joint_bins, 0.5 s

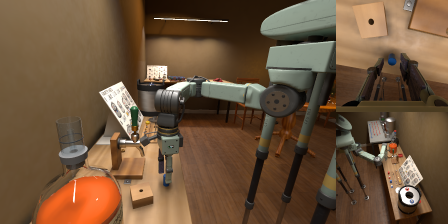R joints 64 89 -90 125 -90 91 60, 623 -14 48, 0 0 -100, 0 -100 0, 42. Torso joints 615. Base. Camera 737 431 403, -24 -93 -29, -97 24 3

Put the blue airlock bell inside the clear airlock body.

128 128 128 128 128 128 128 25 128 128 128 128
